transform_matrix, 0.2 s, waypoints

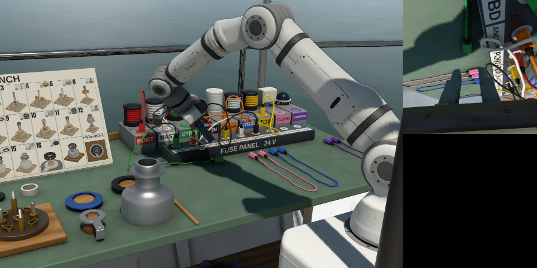R 650 97 942, -8 -62 -78, 98 -18 4, 25. Camera -517 771 1429, 82 -46 -34, -48 -88 3
matrix: 0.169 0.982 -0.079 0.650 0.766 -0.181 -0.617 0.097 -0.620 0.043 -0.783 0.942; gripper: 0.025

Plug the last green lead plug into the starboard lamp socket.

matrix: 0.148 0.982 -0.120 0.648 0.751 -0.190 -0.632 0.088 -0.644 0.004 -0.765 0.921
